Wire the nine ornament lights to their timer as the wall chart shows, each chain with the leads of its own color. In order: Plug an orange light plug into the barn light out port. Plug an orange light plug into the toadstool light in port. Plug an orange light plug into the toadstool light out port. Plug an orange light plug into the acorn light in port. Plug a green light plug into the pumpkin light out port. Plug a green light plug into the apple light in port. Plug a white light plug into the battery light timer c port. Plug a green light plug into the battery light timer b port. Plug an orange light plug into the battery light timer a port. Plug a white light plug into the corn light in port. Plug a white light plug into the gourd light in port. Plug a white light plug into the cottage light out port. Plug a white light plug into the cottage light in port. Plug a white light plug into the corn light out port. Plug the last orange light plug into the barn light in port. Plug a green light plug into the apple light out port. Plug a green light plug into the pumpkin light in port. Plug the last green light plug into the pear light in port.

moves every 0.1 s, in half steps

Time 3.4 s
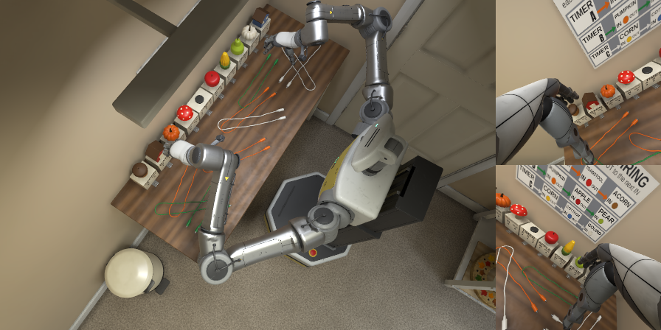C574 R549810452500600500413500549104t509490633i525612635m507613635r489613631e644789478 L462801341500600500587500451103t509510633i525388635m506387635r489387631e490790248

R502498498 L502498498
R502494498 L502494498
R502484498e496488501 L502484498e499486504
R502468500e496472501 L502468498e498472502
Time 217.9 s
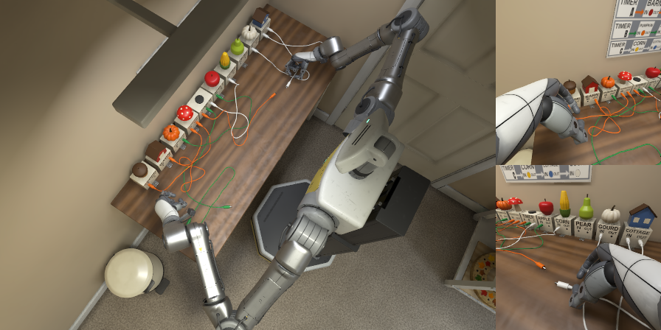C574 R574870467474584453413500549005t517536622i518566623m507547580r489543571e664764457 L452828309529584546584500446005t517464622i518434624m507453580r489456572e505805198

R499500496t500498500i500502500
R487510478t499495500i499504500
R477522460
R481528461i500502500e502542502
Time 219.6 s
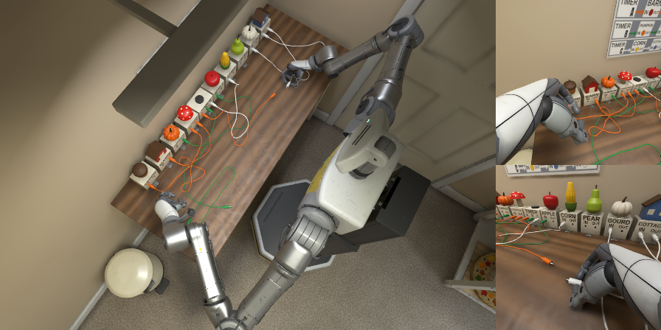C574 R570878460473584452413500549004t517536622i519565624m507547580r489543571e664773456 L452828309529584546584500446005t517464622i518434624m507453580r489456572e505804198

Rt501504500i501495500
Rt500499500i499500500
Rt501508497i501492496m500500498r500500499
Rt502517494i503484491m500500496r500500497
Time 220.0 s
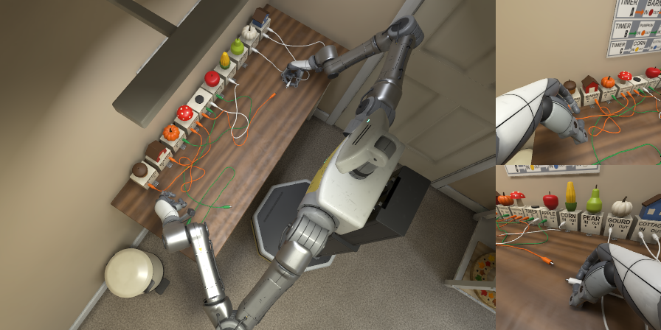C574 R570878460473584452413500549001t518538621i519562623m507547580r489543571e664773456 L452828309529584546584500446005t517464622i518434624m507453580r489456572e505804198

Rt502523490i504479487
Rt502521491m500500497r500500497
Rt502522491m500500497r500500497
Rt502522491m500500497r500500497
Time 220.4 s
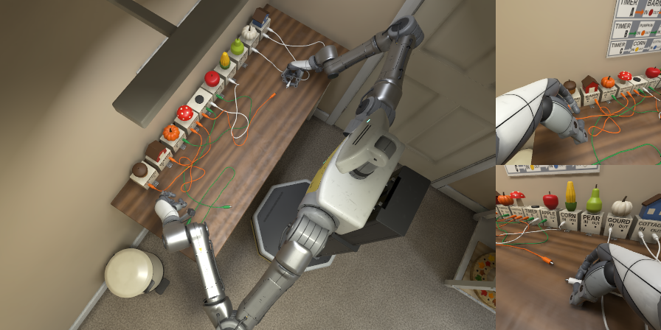C574 R570878460473584452413500549000t518539621i521560622m507547574r489543566e664773456 L452828309529584546584500446005t517464622i518434624m507453580r489456572e505804198

Rt502522491m500500497r500500497
Rt502522490i503480488m500500497r500501497
Rt503522490m500500497r500501497
Rt502522490m500500497
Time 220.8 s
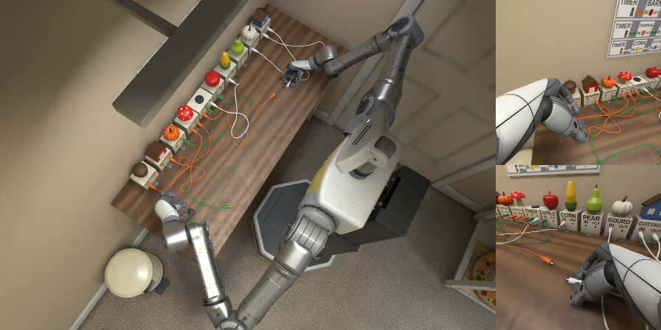C574 R570878460473584452413500549000t518540621i519560622m507547571r489544562e664773456 L452828309529584546584500446005t517464622i518434624m507453580r489456572e505804198

Rt503522491m500501497r500501498
R502500498t502522491
R502492498t502522491m500501499r500501499
R502482498t502522490r500502499
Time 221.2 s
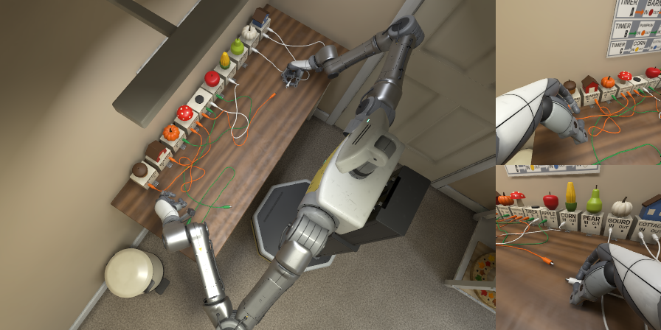C574 R570877460473584452413500549000t518540622i519561623m507548568r489546561e665773456 L452828309529584546584500446005t517464622i518434624m507453580r489456572e505804198

R497470497500506498500t502519491i504482490m500501499
R492466493498514498500t501514494i502487493r499501499
R488464490497522497500t501509497i502492497m500501499e571572452
R481462496499530494500t501511496i502489495e564588447
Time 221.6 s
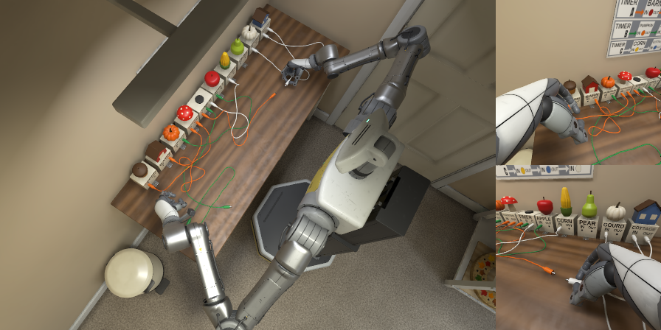C574 R568870459470584454419503558000t518540622i519561623m507549567r488547560e675779450 L452828309529584546584500446005t517464622i518434624m507453580r489456572e505804198

R469466501499536494500t502514494i503486492e542602450
R461472500497538495500t502517493i503483491m500499501e521610454
R454478498495538495500t502519492i504481489
R450482497495538495500t502521490i503480487
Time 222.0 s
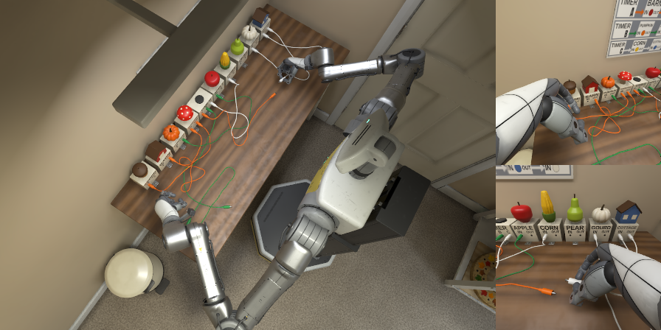C574 R560865459463584461438509578000t518540622i519561623m507549568r488547560e680800441 L452828309529584546584500446005t517464622i518434624m507453580r489456572e505805198

R448486495495536497500t502522489i503480487
R447490493495536497500t502522490
R448492495495538495500t503522490i504480488
R446496496495538495500t503522490
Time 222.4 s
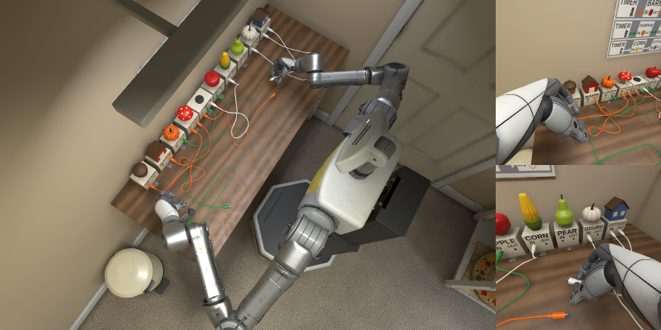C574 R550864459456584468462515591000t518540622i519560623m507549568r488547560e672818437 L452828309529584546584500446005t517464622i518434624m507453580r489456572e505805198

R446498496493536497500t503521490
R446498496493536497500t502522490
R446500497493536497500t502522490
R446502497493536497500t502522490
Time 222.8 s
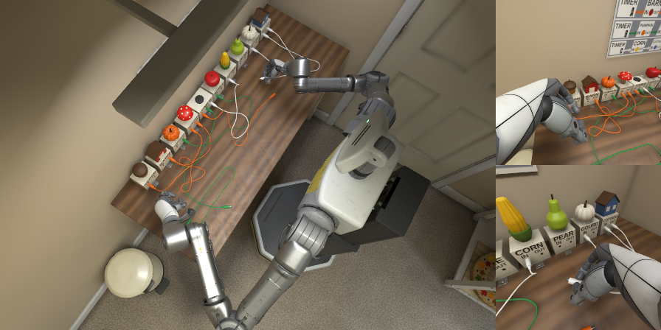C574 R539864459450583476488521597000t518540622i519560623m507549568r488547560e657832435 L452828309529584546584500446005t517464622i518434624m507453580r489456572e505804198

R449502499494536499500t502522490
R449504501494538499500t502522490
R449506501494538499500t502522490e410534489
R449508503494536499500t502522489
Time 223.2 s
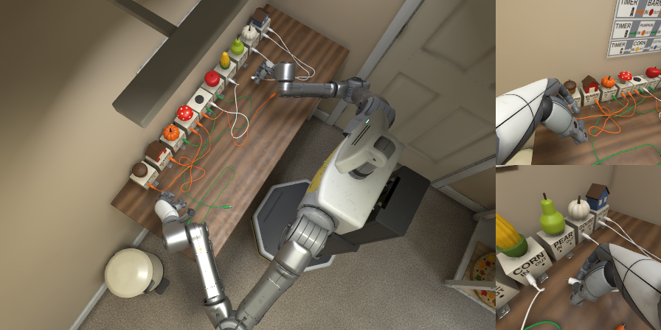C574 R528866460446583486514526596000t518540622i519560623m507549568r488547560e639841432 L452828309529584546584500446005t517464622i518434624m507453580r489456572e505804198

R450508505492536500500t502522489
R452510506492536500500t502522489
R453512508492538502500t502522490
R456512512494538501500t502522490
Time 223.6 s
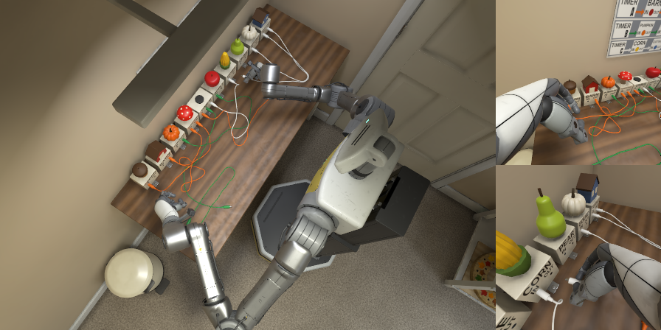C574 R518868462443582496539532586000t518540622i519560623m507549568r488547560e622846428 L452828309529584546584500446005t517464622i518434624m507453580r489456572e505804198

R462512512494532501500t502522489
R470510513497524503500t502522489e449500493
R483506508498514502500t502522489
Rt502519492i503483491
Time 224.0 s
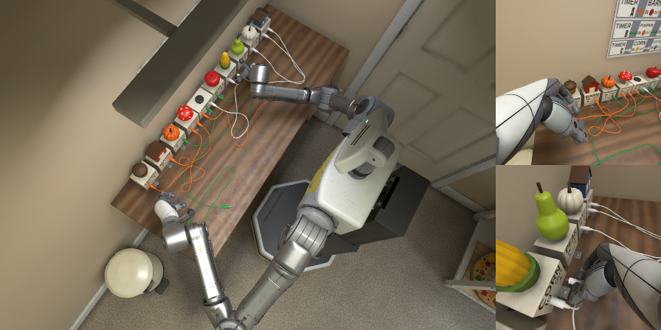C574 R512870464442581502551535579000t518540622i519560623m507549568r488547560e611847425 L452828309529584546584500446005t517464622i518434624m507453580r489456572e505804198

Rt501513494i502489494m500501499
R502498502t501509496i501492496
Rt501509496
Rt501509496m500499500
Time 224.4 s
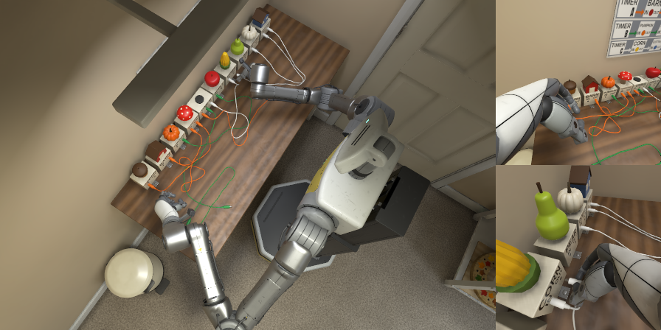C574 R512870464442581502551534579000t518539621i519561623m507549567r488547560e611847425 L452828309529584546584500446005t517464622i518434624m507453580r489456572e505804198

Rt501509497
R498498500500504500500
R493500504500508502500
R491500504
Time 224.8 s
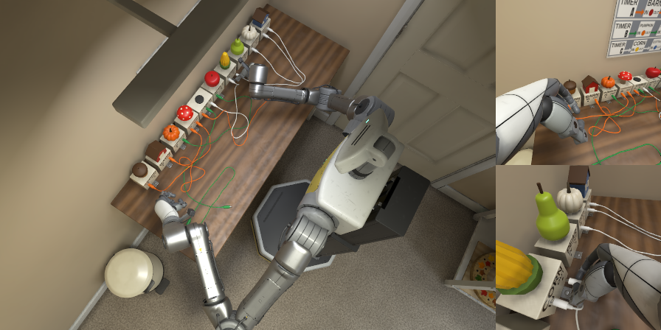C574 R511871465441581504553535577000t518539622i519561623m507548567r488547560e609847425 L452828309529584546584500446005t517464622i518434624m507453580r489456572e505804198

R493500506500504500500
R495498505
R495498505
R495498505t501510496i501491496
